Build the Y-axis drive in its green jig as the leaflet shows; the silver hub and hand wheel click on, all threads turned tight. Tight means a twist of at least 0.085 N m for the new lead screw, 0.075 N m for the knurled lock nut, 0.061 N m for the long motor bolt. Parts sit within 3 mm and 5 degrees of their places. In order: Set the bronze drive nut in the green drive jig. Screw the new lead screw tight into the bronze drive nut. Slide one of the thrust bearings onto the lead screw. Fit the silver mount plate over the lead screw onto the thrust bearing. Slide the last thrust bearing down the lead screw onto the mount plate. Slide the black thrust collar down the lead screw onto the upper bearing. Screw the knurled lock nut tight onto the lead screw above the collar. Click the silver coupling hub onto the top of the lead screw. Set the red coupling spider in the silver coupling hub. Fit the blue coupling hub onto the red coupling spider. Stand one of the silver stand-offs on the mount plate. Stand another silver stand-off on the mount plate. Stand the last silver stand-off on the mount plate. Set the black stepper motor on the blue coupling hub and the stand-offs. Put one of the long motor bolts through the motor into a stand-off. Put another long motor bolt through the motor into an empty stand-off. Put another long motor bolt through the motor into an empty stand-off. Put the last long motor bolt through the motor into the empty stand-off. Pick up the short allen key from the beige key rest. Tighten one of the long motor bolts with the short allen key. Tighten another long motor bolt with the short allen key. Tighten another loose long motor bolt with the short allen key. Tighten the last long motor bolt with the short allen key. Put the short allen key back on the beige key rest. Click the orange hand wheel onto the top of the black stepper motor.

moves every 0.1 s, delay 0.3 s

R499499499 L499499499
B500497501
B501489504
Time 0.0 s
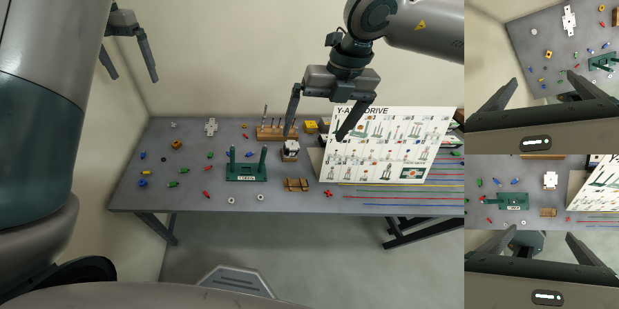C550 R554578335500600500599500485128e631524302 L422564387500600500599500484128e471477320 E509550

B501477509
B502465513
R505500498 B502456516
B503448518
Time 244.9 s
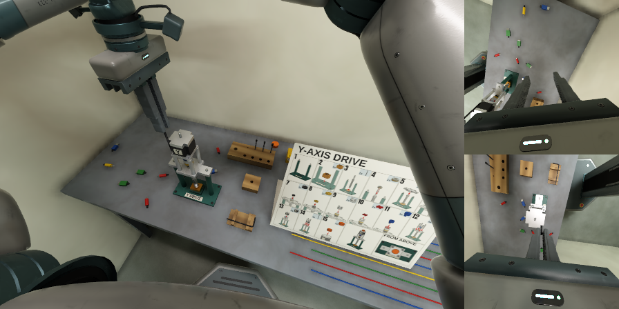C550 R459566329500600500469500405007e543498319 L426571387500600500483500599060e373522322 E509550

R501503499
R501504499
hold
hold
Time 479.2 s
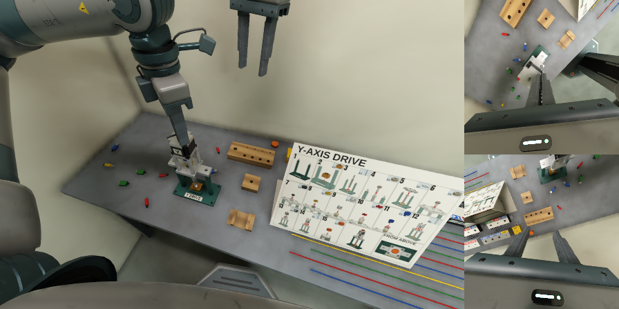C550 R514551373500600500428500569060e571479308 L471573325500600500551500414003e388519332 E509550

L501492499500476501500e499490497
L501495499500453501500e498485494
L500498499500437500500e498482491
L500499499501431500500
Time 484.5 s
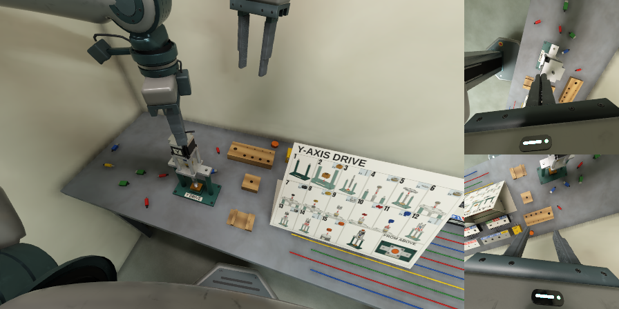C550 R514551373500600500428500569060e571479308 L470573325500600500484500599003e386497321 E509550

hold
hold
L501500499500522500500
L501500499500542500500e499513507
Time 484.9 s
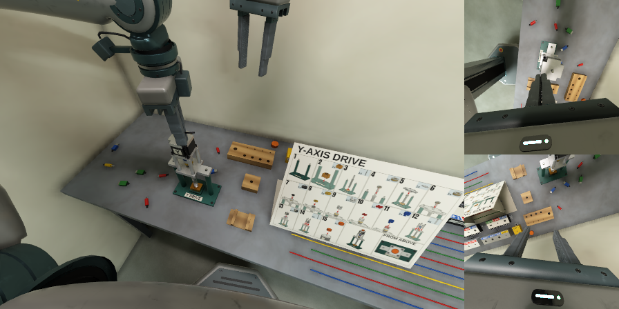C549 R514551373500600500428500569060e571479308 L470573325500600500497500600003e386498321 E509550

L501500499500547500500
L501500499500538500500
L501500499500523500500
hold
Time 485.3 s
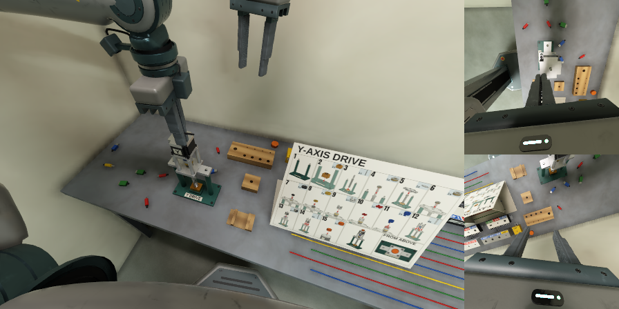C549 R514551373500600500428500569060e571479308 L470573325499600500518500598003e386500322 E509550

hold
hold
hold
L501500499500523500500e500506504
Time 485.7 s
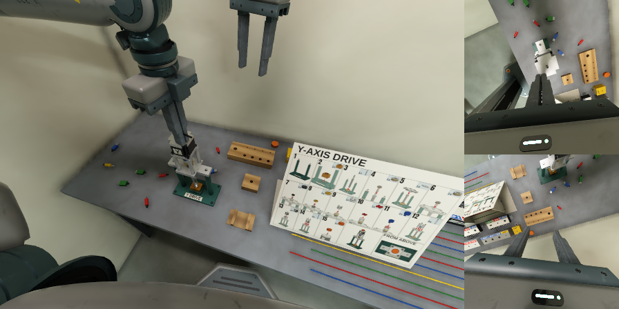C549 R514551373500600500428500569060e571479308 L470573325500600500550500587003e386503324 E509550

L502500499500543500500
L502500499500548500500
L502500499500538500500
L501500499500523500500
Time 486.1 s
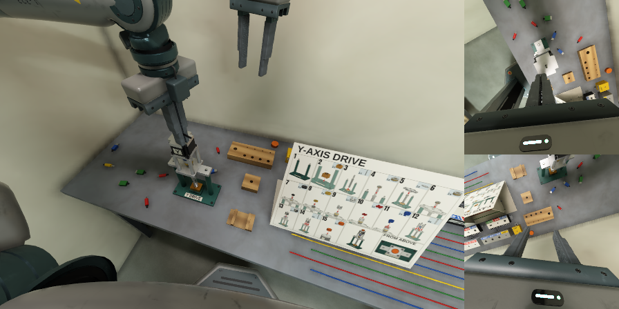C549 R514551373500600500428500569060e571479308 L470573325500600500561500579003e386503324 E509550

hold
hold
L501500499500502500500
hold
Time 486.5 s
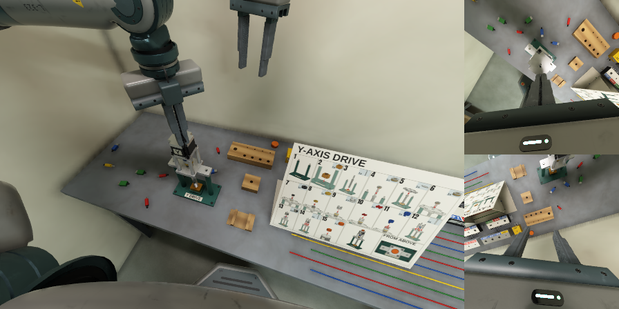C550 R514551373500600500428500569060e571479308 L470573325500600500587500550003e386507326 E509550

hold
L501500499500494500500e500497498
L501500499500488500500
L501499499500489500500
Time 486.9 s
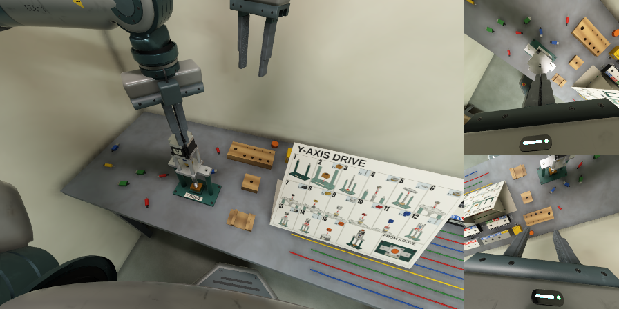C549 R514551373500600500428500569060e571479308 L470573326500600500588500547003e386508327 E509550

hold
L501497498
L501495498
hold
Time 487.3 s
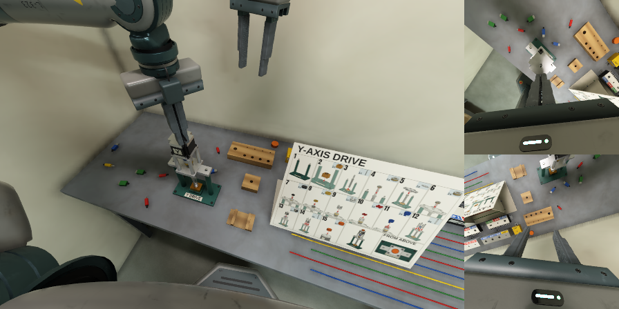C549 R514551373500600500428500569060e571479308 L470573326500600500584500555003e386506326 E509550

hold
hold
hold
L501491499
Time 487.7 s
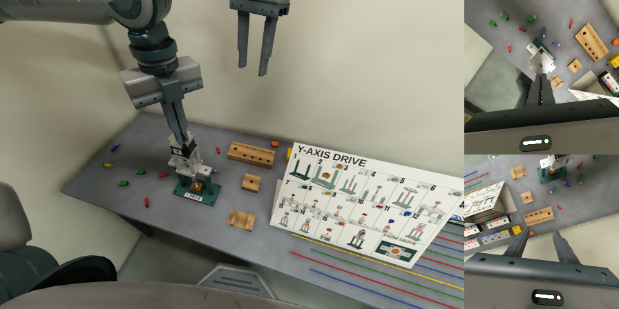C550 R514551373500600500428500569060e571479308 L470572325500600500583500556003e386505325 E509550

L501481499
L501464499
L501453499500499500500e502479490
L500455499500495500500
L500465498500488500500
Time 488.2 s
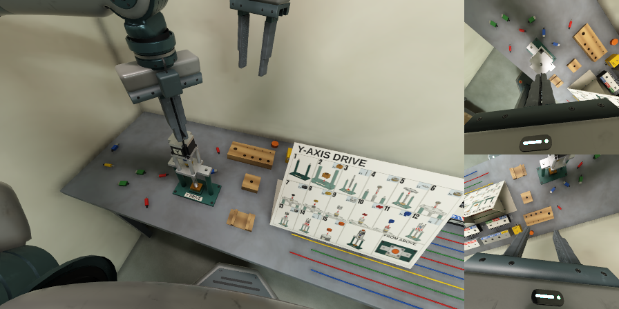C550 R514551373500600500428500569060e571479308 L470568325500600500583500556003e386504325 E509550

L499475499500471501500
L499480500501454501500e500478485
L498482500500442501500e499475481
L498483499501436500500e498474478
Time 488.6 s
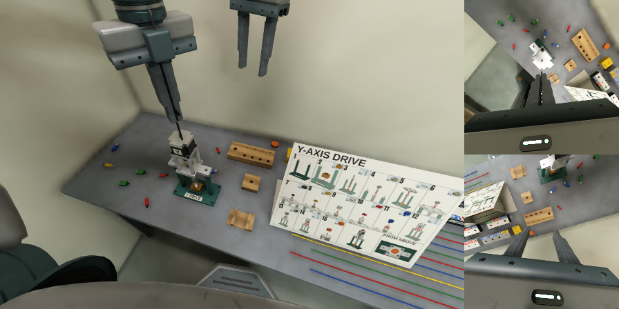C549 R514551373500600500428500569060e571479308 L470554325500600500577500563003e386498321 E509550

L497482499501433500500e498475478
L496483500501432500500e498476478
L494485501500432500500e498478477
L492489502500432500500e497480477
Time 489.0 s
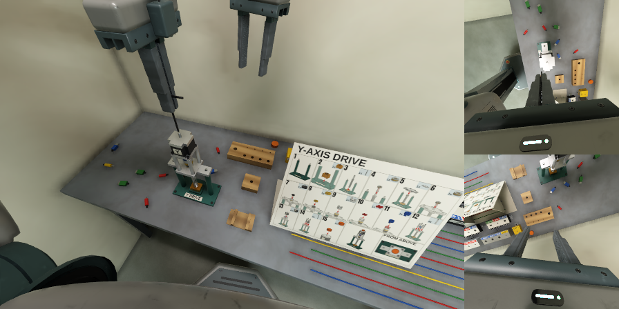C550 R514551373500600499428500569060e571479308 L469549326500600499530501596003e386489315 E509550

L489493502500432500500e496482476
L487497502501432501500e495483477
L488502502501432501500e496485478
L489506501501432501500e499485479
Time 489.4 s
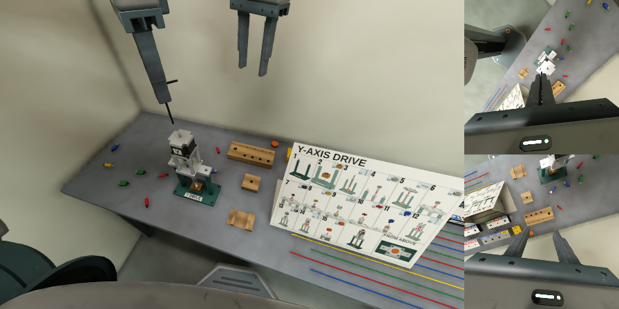C550 R514551373500600499428500569060e571479308 L466544327500600499442501582003e384481306 E509550

L492510501500432500500e502484481
L494512501500433500500e503485484
L495514500500437501500e500498497
L496514500501444501500e494513510
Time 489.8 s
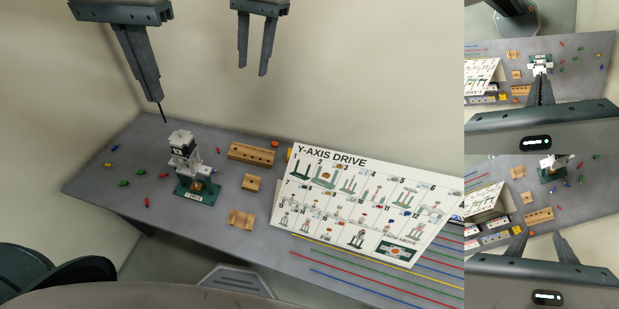C549 R514551373500600500428500569060e571479308 L462544328500600500403500524003e383475298 E509550

L497515500501460501500e491522519
L498520500500476500500e490525522
L499532499e492528525
L501543498
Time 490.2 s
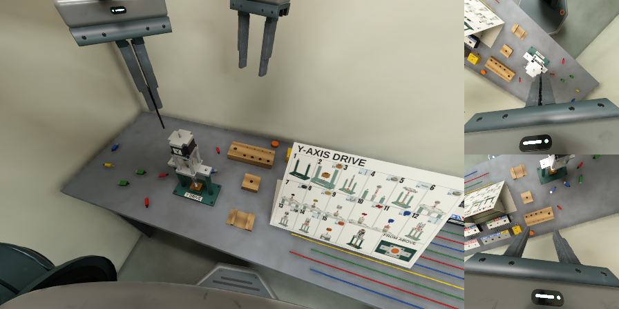C549 R514551373499600500428500569060e571479308 L460549328500600500413500450003e382474295 E509550

L501542498
L501533498
L501520498
L501510498
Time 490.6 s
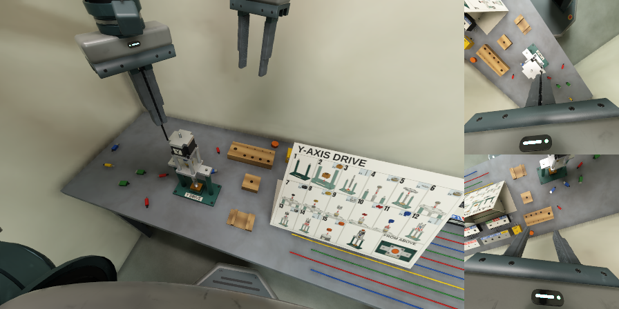C549 R514551373500600500428500569060e571479308 L459560329500600500426500433003e379482303 E509550

L501504498
L501501499
hold
hold
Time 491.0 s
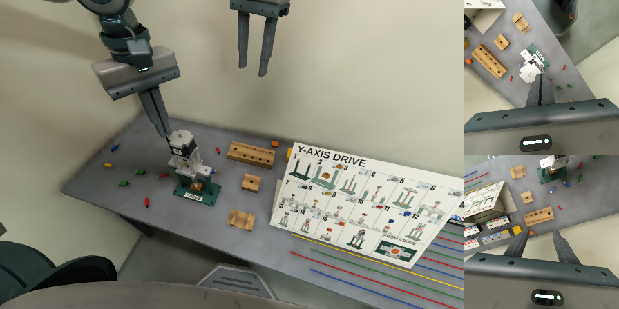C550 R514551373500600500428500569060e571479308 L459569328500600500426500433003e379486306 E509550

hold
hold
L501502499
L501505499
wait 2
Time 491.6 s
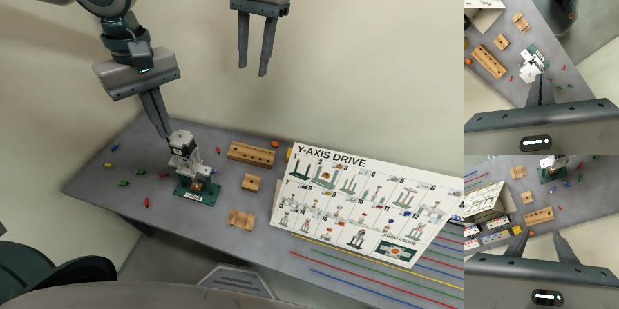C550 R514551373500600500428500569060e571479308 L459569328500600500426500433003e379486306 E509550

L501501499
L501501498
L500502498
L500503499
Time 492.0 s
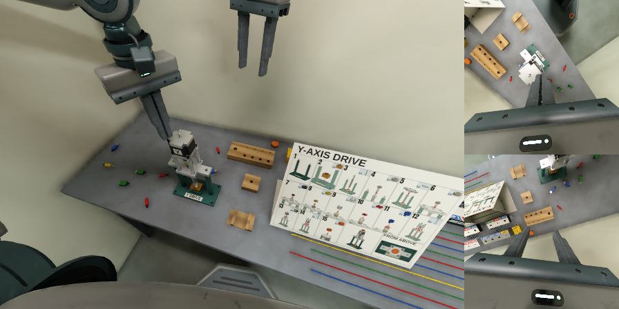C550 R514551373500600500428500569060e571479308 L459571329500600500426500433003e379487307 E509550

hold
hold
hold
L501500498501522500500
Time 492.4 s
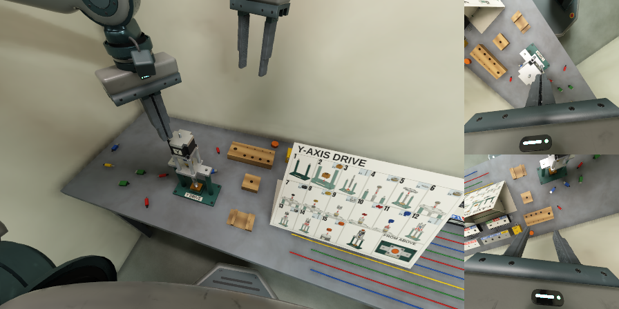C549 R514551373500600500428500569060e571479308 L459572329500600500426500433003e379487307 E509550

L500500498501545500500e497513508
L500500498500562500500
L500500499500567500500
L500500499500568500500e495521512
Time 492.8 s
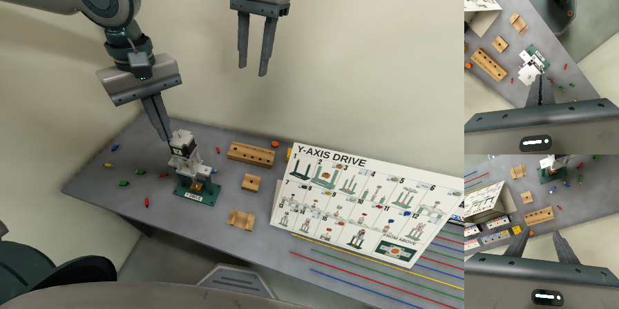C549 R514551373500600500428500569060e571479308 L459572329500600500418500443003e378488308 E509550

L500500499500568500500
L500500499500568500500e496518510
L500500500500568500500
L500500500500568500500e497518509
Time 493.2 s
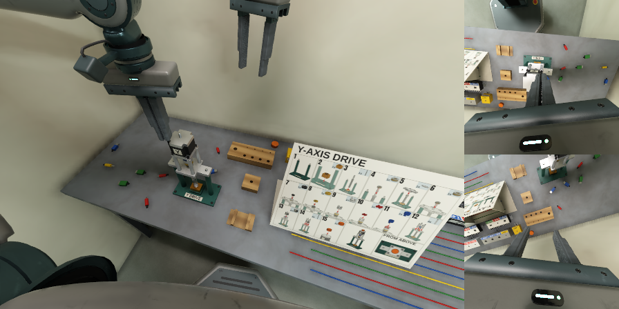C550 R514551373500600500428500569060e571479308 L459572328500600500400500509003e377494311 E509550

L500500500500568500500
L500500500500568500500e498517509
L500500500500568500500
L501500500500568500500e500516509
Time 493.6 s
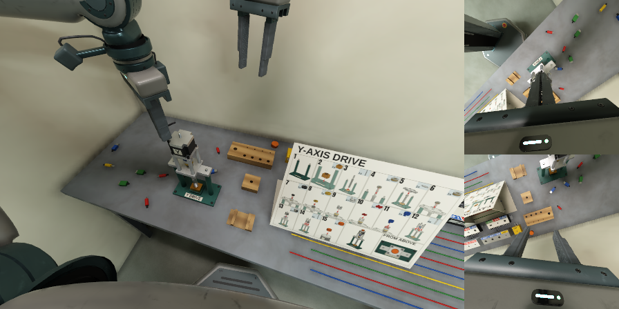C549 R514551373500600500428500569060e571479308 L459572329500600500446500584003e375500314 E509550

L501500500500568500500
L501500500500568501500e502514509
L501500500500568501500
L501500500500568500500
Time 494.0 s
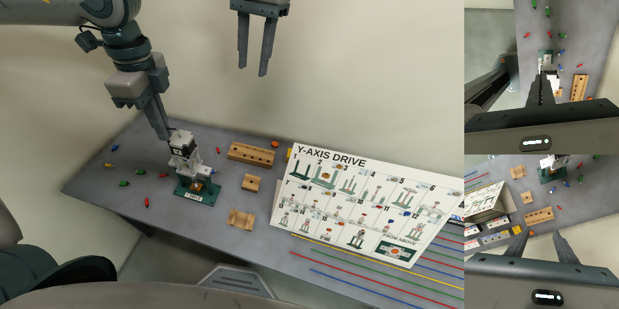C549 R514551373500600500428500569060e571479308 L458572329500600500524500597003e375506317 E509550

L502500500500568500500e502515509
L502500499500568500500
L502500499500569501500e504514510
L502500499501569500500e504514508
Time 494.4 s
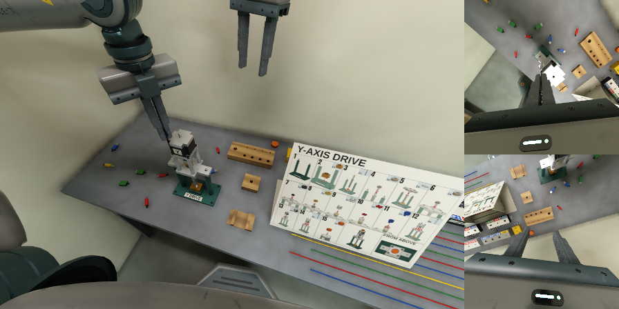C549 R514551373499600500428500569060e571479308 L459572329500600500587500549003e375511320 E509550

L502500499500568500500
L502500498500568500500e503514508
L501500498500566500500
L501500498501554500500
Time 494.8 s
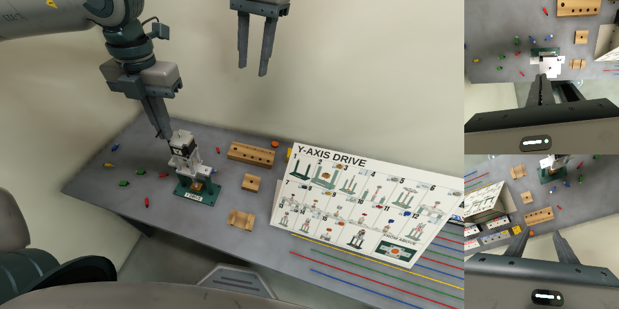C549 R514551373500600500428500569060e571479308 L459572329500600500595500469003e376516322 E509550

L501500498501539500500
L501499499500523501500
L501498499e502500502
L501495499
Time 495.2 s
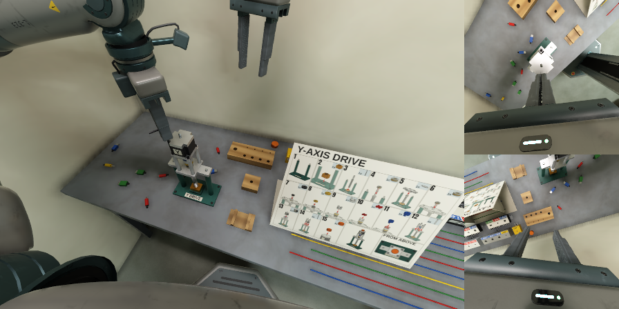C550 R514551373500600500428500569060e571479308 L459572329500600500551500414003e376521325 E509550

L501492499501496500500
L500492499501476500500
L500495499501453500500e498488494
L500498499500437500500e498486493
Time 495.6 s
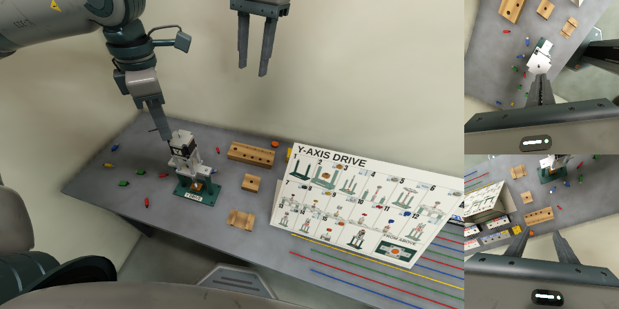C550 R514551373500600499428500569060e571479308 L459572329500600499538499408003e377521325 E509550

L501499499500431500500
L501499499500429500500e498486493
L500499499500428500500
L500499499500428500500e498486492
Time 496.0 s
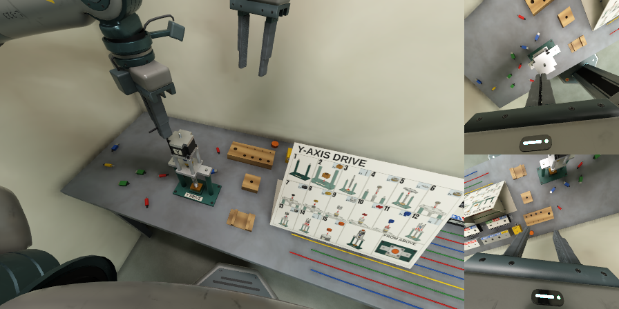C550 R514551373500600500428500569060e571479308 L459571329500600500581500441003e376517324 E509550

L499499499501428500500
L500498499501429500500e499485492
L500499498501429500500
L500499497500429500500e500484491
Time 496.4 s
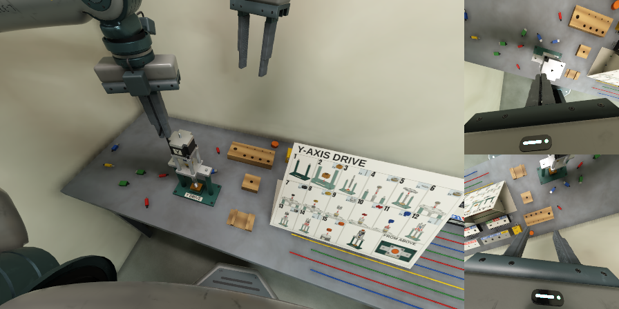C550 R514551373500600499428500569060e571479308 L459571329500600500598500522003e376513321 E509550

L500499497500428500500
L501498498500428500500
L501498498501428500500e501484492
L501499498501428500500
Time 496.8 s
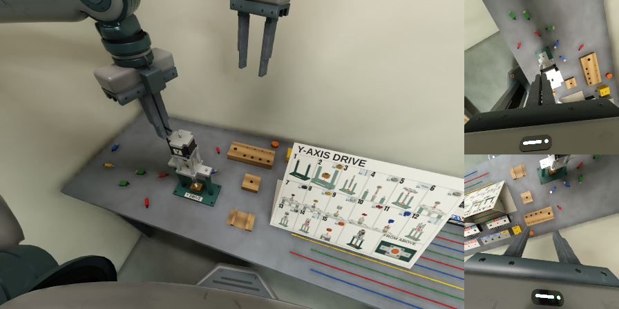C550 R515551373500600500428500569060e571479308 L458571329500600500548500588003e375507318 E509550

L501499497501428500500e502482490
L501499497500429500500
L502499498500429500500e504482491
L502499498500429500500
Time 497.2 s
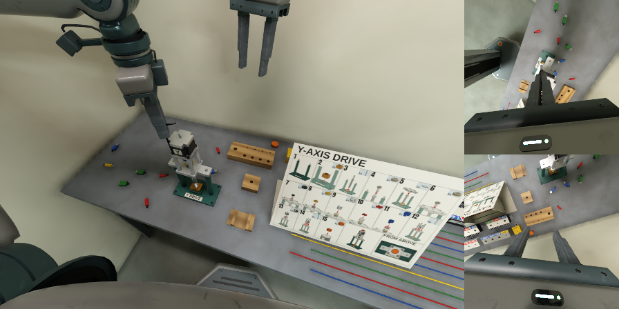C550 R514551373500600500428500569060e571479308 L458571329500600500464500593003e375502315 E509550

L502499498501428500500e506480490
L502499498501428501500
L502498498500428500500e508479489
L502498499500428500500
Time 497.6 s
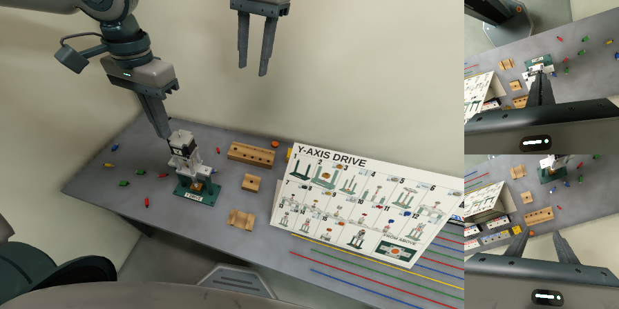C550 R514551373500600500428500569060e571479308 L459571328500600500406500534003e376495311 E509550

L502499500500431500500
L502500500500445501500e509483493
L502502499500461500500
L501502499501479500500
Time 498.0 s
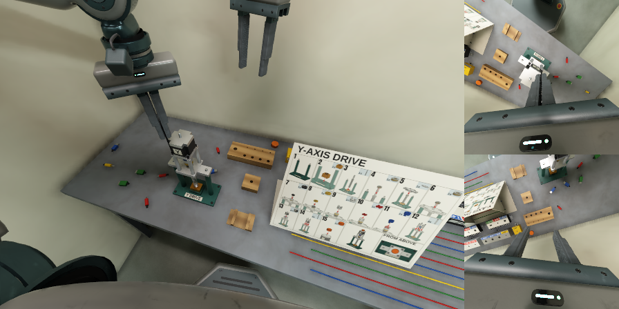C549 R514551373500600500428500569060e571479308 L459570328500600500413500451003e378488307 E509550

L501502499
L500502499500497500500
L501503498
L501503498
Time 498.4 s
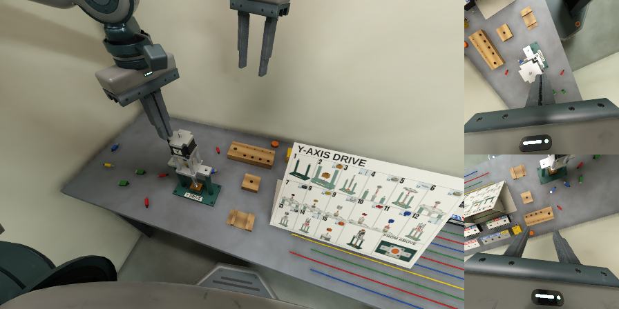C549 R514551373500600500428500569060e571479308 L459571329500600500442500418003e380483305 E509550

hold
hold
L501501498
L501499498
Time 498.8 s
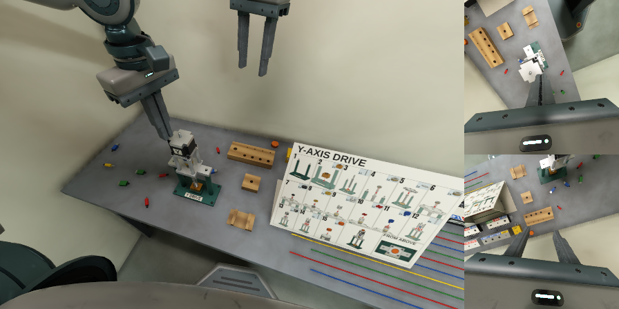C549 R514551373500600500428500569060e571479308 L459572329500600500444500417003e380483305 E509550

hold
hold
hold
L501500498
L501501499
